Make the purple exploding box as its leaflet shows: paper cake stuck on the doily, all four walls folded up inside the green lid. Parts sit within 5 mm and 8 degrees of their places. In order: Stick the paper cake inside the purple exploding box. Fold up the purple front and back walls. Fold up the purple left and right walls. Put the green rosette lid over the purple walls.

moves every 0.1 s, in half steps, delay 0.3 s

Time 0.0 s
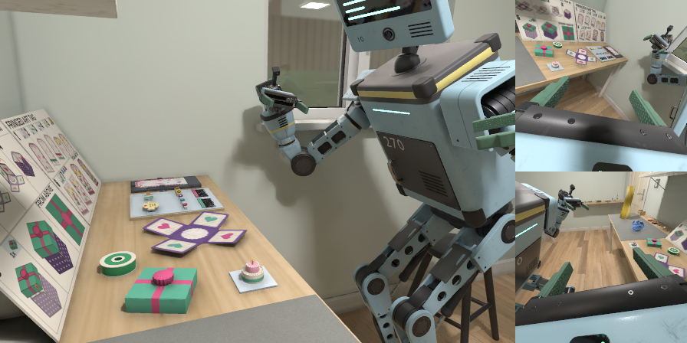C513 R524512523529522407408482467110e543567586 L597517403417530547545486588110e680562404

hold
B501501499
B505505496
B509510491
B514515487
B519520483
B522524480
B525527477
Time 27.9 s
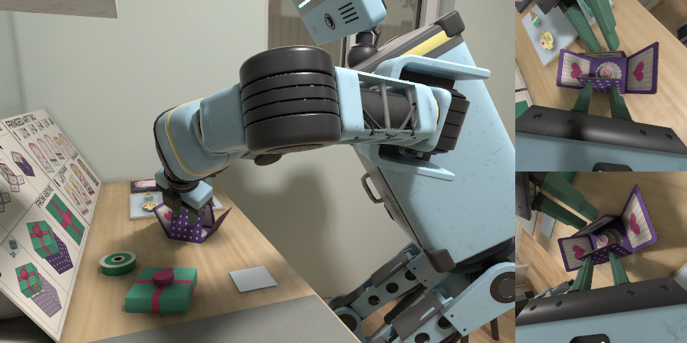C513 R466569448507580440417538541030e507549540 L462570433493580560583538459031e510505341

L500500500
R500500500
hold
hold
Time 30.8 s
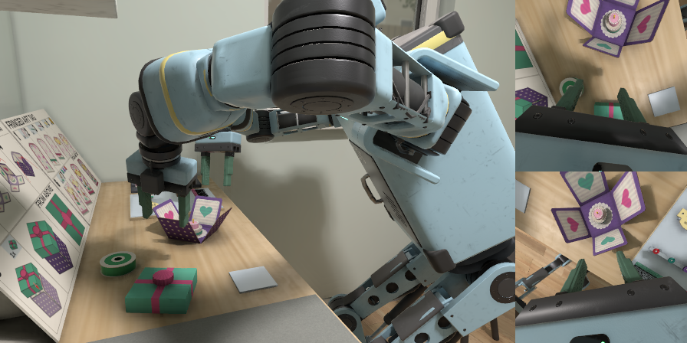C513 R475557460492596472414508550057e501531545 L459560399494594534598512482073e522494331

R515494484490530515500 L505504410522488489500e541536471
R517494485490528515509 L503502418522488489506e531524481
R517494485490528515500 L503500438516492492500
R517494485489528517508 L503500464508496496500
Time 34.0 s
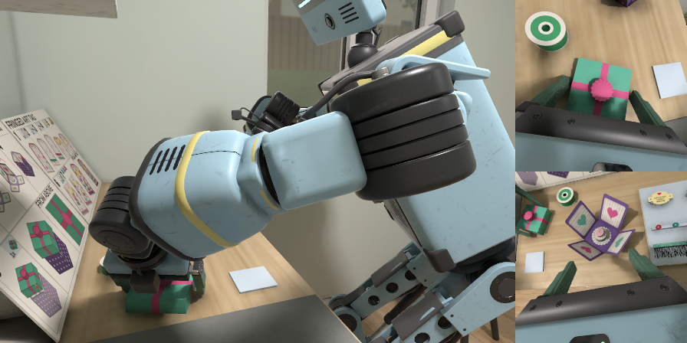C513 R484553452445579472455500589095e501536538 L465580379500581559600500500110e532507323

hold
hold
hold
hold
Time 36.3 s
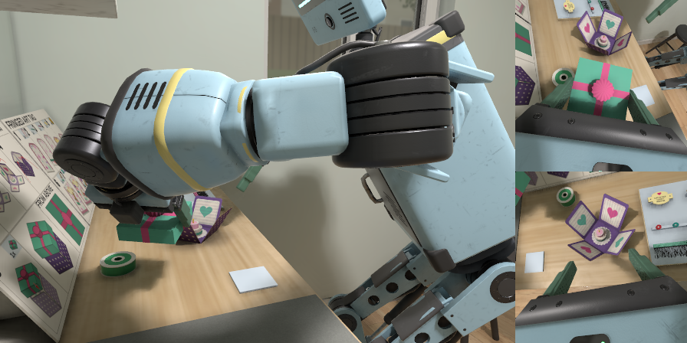C513 R484554451445579472455500589095e501536538 L461552386508570571599500489091e529502325

R501500476500494500500 B500500486
R503500474500492500500 B500500483
R502500471500492500500 B500500481
R502500468500492500500 B500500479
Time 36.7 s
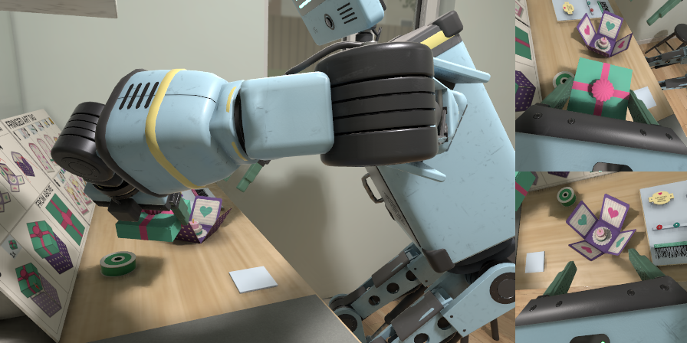C513 R484554451445579472455500589095e503536538 L458552390510570571599500486091e525502327

R503500467500492500500 B500500479
R503500467500490500500 B500500479
R503500467500490500500 B500500479
R503500467500492500500 B500500479
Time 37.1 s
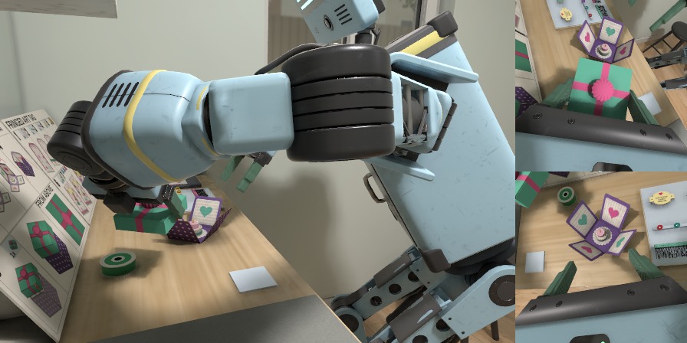C513 R484554451445579472455500589095e507536539 L455552398514570570598500480091e517502332

R504500470500492500500 B500500481
R503500474500492500500 B500500483
R502500478500494500500 B500500485
R502500481500496500500 B500500488
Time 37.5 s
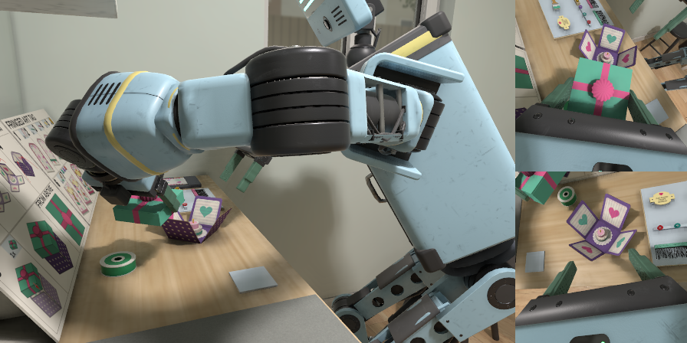C513 R484554451445579472454500589095e511535539 L451552407519570569597500474091e509502337

R501500486 B500500491
R501500493500498500500 B500500495
R500500497
hold
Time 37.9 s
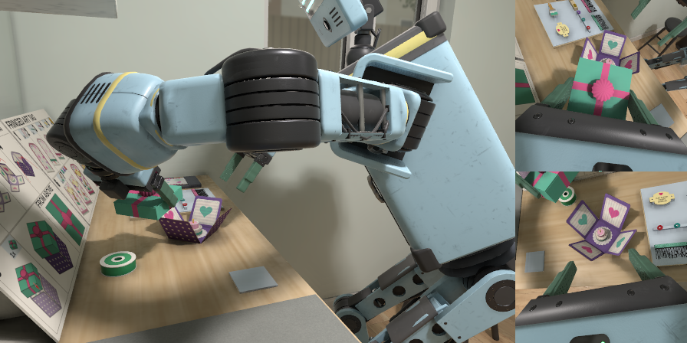C513 R484554451445579473455500589095e514535539 L449552414522570568595500469091e504502340

hold
hold
R502506501498500503500 L500500510501500496500
R500514503497500508500 L499500524502502488500
R501524506494500511500 L495502545502502478500
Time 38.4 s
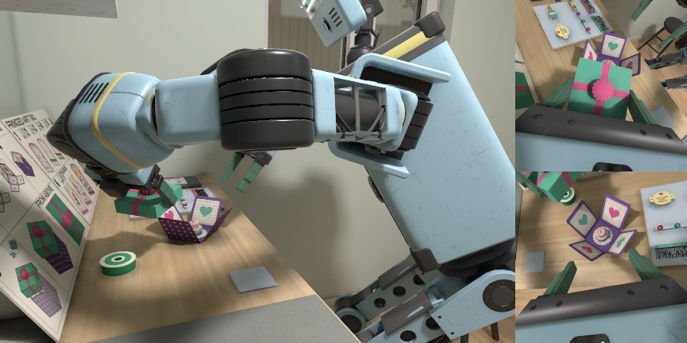C513 R484554451445579472454500589095e514535539 L449552414522570568595500469091e504502340

R501534508490502515500 L494502562502502471500
R501538508489502520500 L495502567502504468500
R501538506491500518500 L495506565501504470500
R493534499493500512500 L495516545501502480500
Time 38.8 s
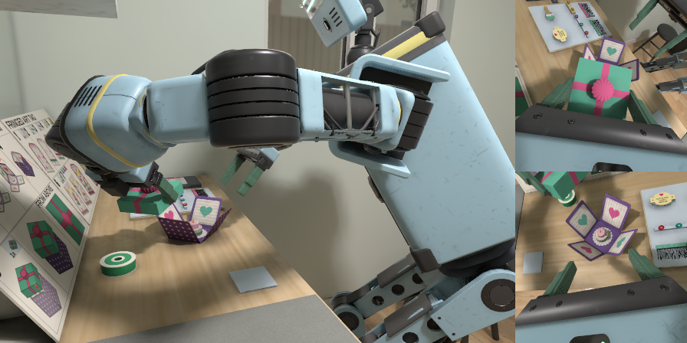C513 R484558451440574470455500589095e517540543 L448552421531566569594489468091e496502348

R484530495495500506500 L497526523502500488500
R479526488 L499534507
R474526487500500500494 L503536502
R477518487 L509526505500500503500
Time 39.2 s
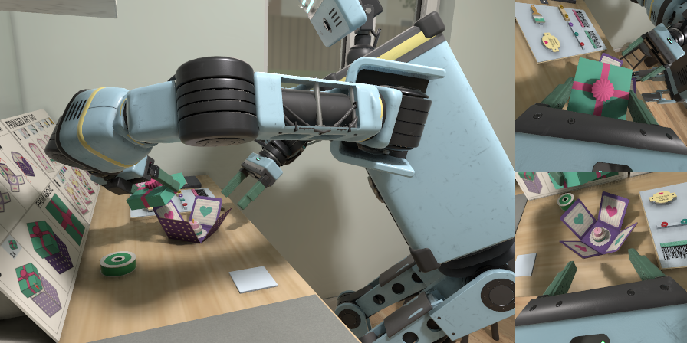C513 R483566452432565466455500589095e520546546 L447556433544557569590471466091e488504360

R480512489500500500483 L518514509
R483506492 L528502512498500503500
R487502494500500500486 L534494515498500503500
R488498493 L538490517499500504500
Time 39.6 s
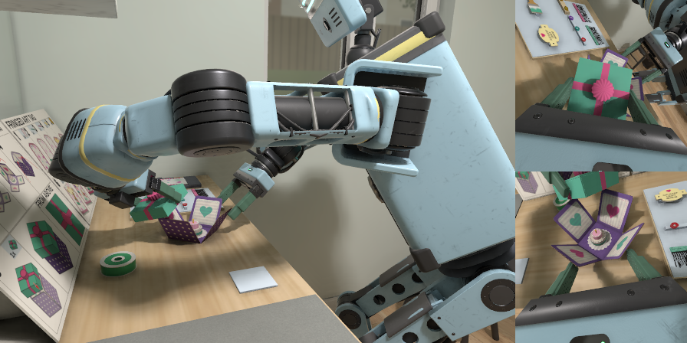C513 R478570449432565465455500589082e520548544 L449561434544557569590472466091e488507359

R486498492500500500486 L538490517499500504500e515494478
R486500492e493492492 L538492517498500503500e513496480
R487500494500500500492e495492493 L535494517496500505500
R490500497e497494495 L529498515495500509500
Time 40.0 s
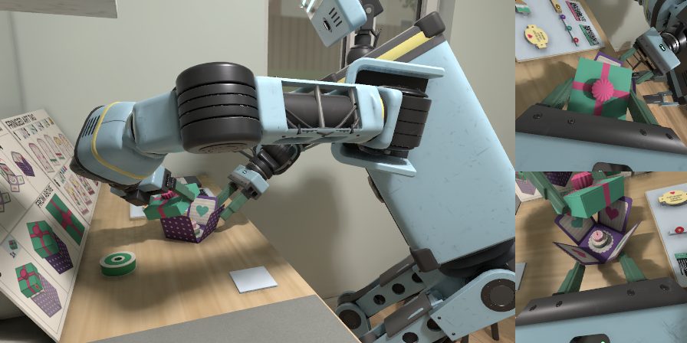C513 R475571448432565466455500589055e520547542 L456560438543559568590474466091e492504355

R492500497 L523504510494500513500
L515506507491500518500
L509510505490500523500
L506512502489500524500
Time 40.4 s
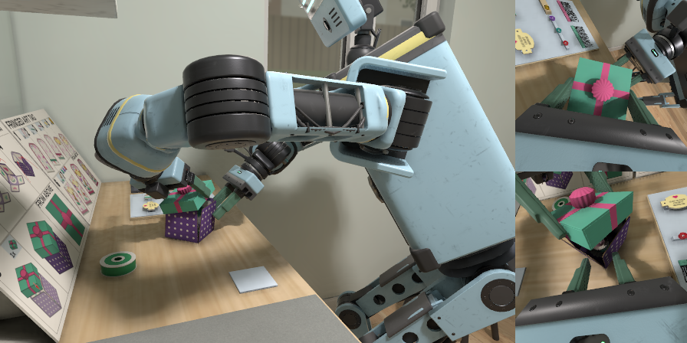C513 R472571447432565466455500589040e519546541 L464560441538565566592479467091e494502351

L504512501487500523500
L503512500489502520500
L501510498490502515500
L498506496493500509500
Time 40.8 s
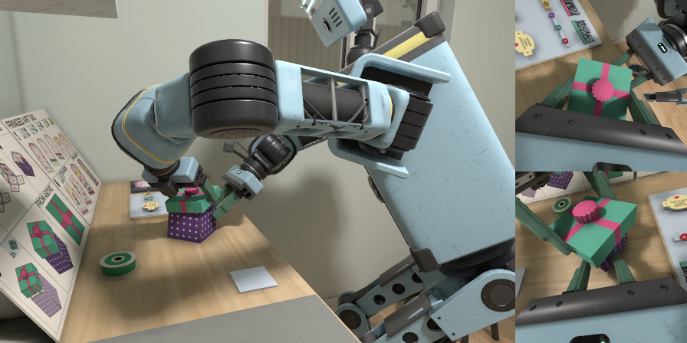C513 R472571446432565465455500589041e519546541 L465562442526575561595492469091e496498350

R499500502500502503504 L494502495
hold
R504502501500500500520 L497500498
R512500504
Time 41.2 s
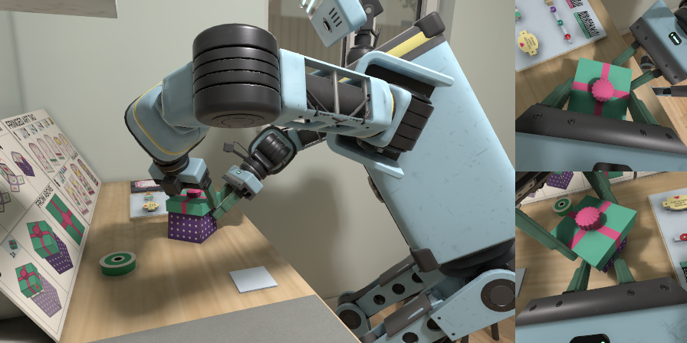C513 R472571447431564466455500589043e519546541 L465563442518581556595500469091e496496350

R520496511500500500513
R530484516
R538474520500500500507
R542468521
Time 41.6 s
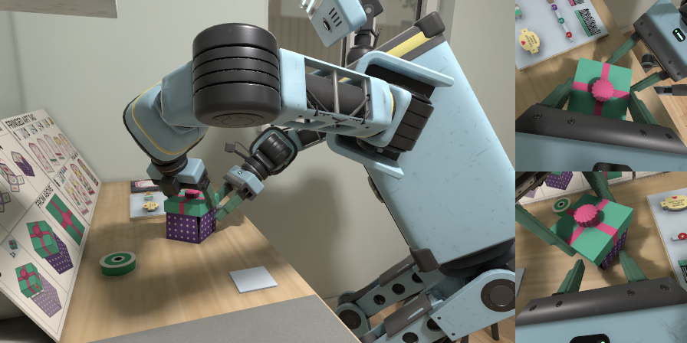C513 R474570448431564466455500589072e519547542 L464563441519581556595500469091e496496350

R544466522501500498503
R535472517
R521482512
R511492506
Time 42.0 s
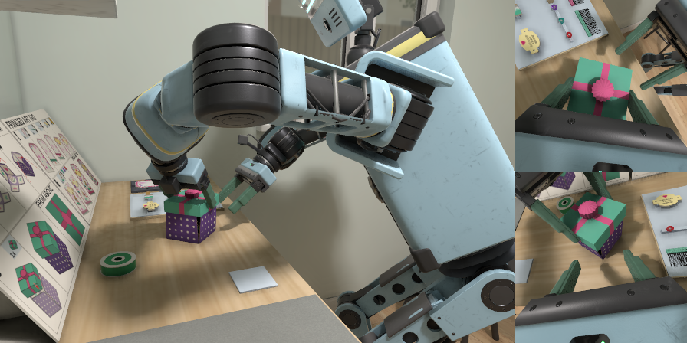C513 R483565452431564466455500589082e520545546 L464563441519581556595500469091e496496350

hold
hold
hold
hold
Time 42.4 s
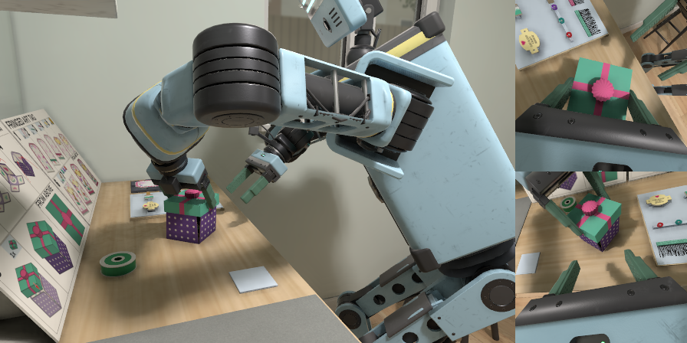C513 R487561454432565466455500589082e520545547 L464563441519581556595500469091e496496350

L499502502
L499504502
L497506500
L496508499
L496510499
L496512499
L497510500
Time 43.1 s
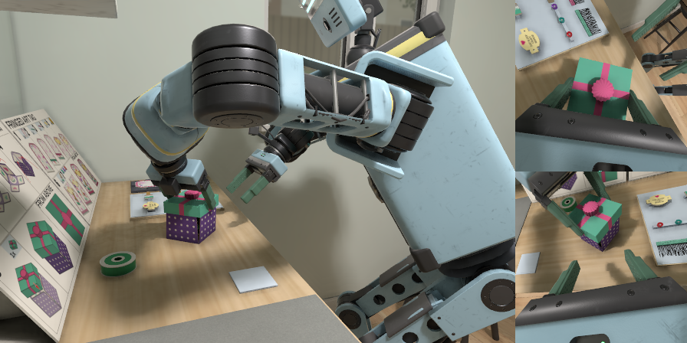C513 R487561454432565466455500589082e520545547 L464565442519581556595500469091e496496351

L499508502
hold
hold
hold
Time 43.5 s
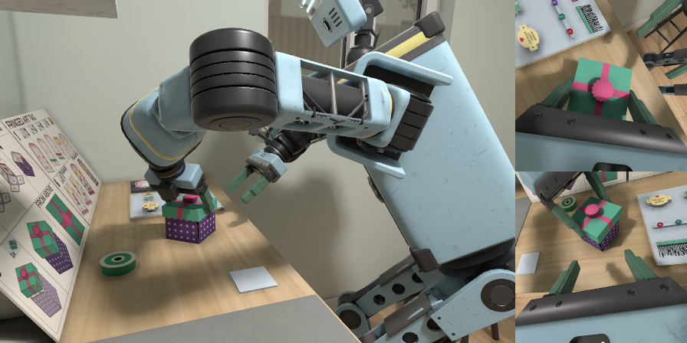C513 R487561454432565466455500589082e520545547 L463566442519581556595500469091e495497351

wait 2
L500502500
L500502500500500500518
hold
L500500500
hold
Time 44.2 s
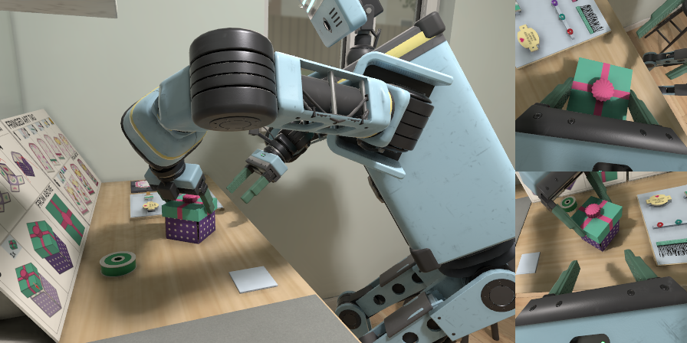C513 R487561454432565466455500589082e520545547 L463566442519581556595500469108e495497351

R500498500
R500494500 L498494496
R500490500 L496488489
R500482500 L495478481
R500474500e491482498 L493470474
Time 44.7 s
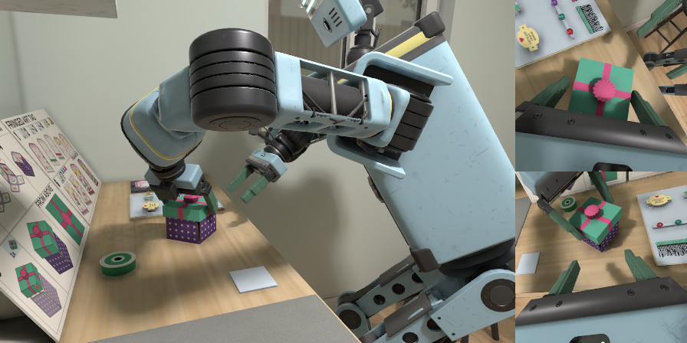C513 R487561454432565466455500589082e520544547 L463566441519581556595500469110e495497351

R500472500e490478497 L492466468
R500472500 L496468463
R500480500 L506474457
R500488500 L521482451
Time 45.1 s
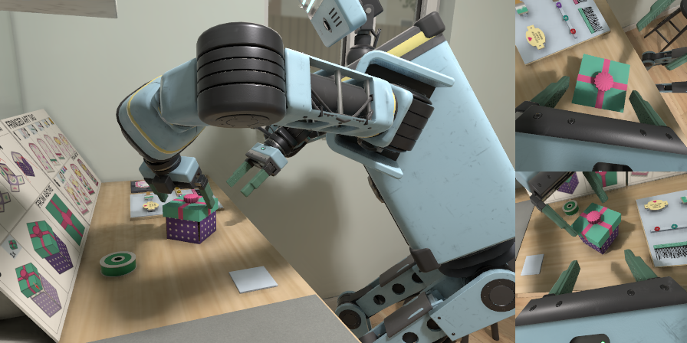C513 R487556454432564466455500589082e518541547 L461560436518581556595500469110e499495347

L532488444
L538490439
L540494440
L538496446
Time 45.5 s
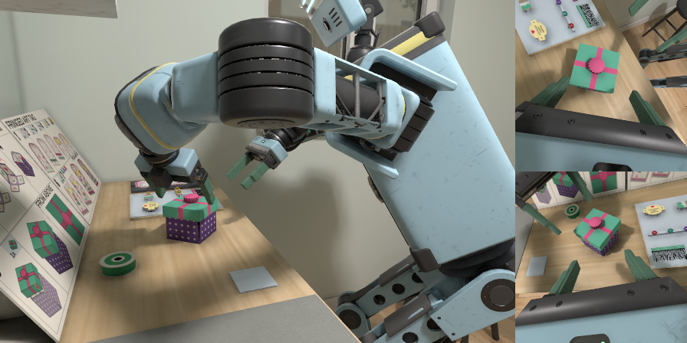C513 R487553454432565466455500589082e517539546 L465555425518581556595500469110e507496339

L528496461
L517498475
L507500488
hold
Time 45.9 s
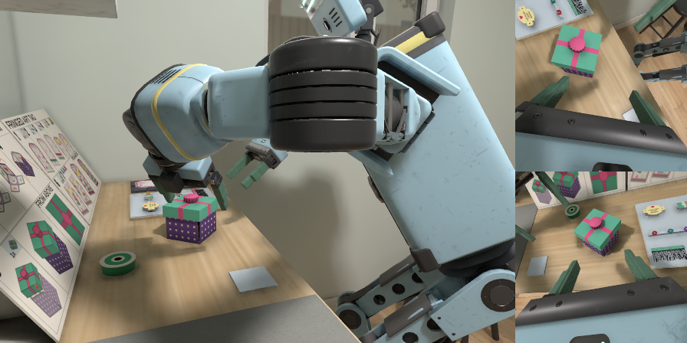C513 R487553454432565466455500589082e517540546 L473554413518581556595500469110e519501330

R500498500
hold
hold
hold
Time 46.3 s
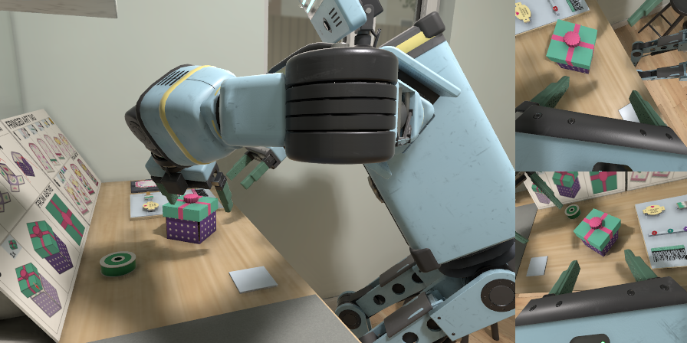C513 R487552454432565466455500589082e517539546 L474554412518581556595500469110e520502329

hold
hold
hold
hold
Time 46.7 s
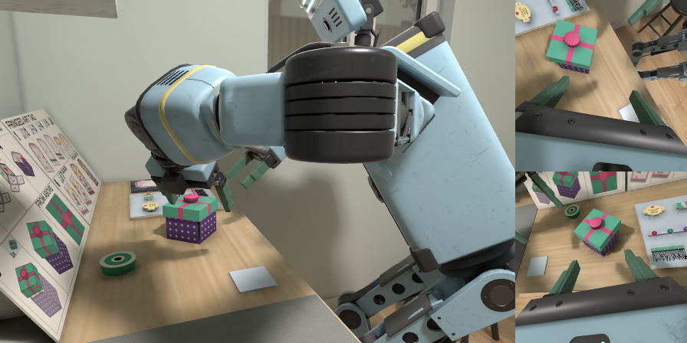C513 R487552454432565466455500589082e517539546 L474554412519581556595500469110e520502329

hold
hold
hold
hold
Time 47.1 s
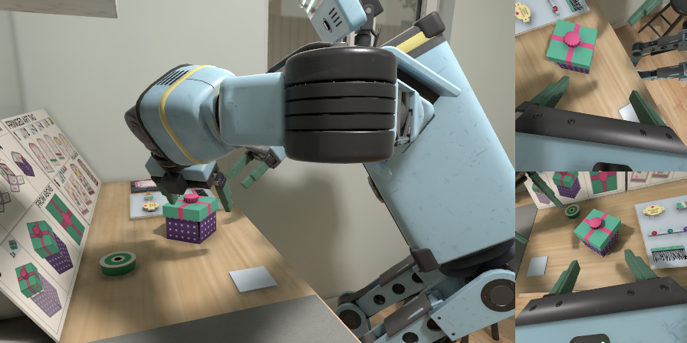C513 R487552454432565466455500589082e517539546 L474554412519581556595500469110e520502329

done
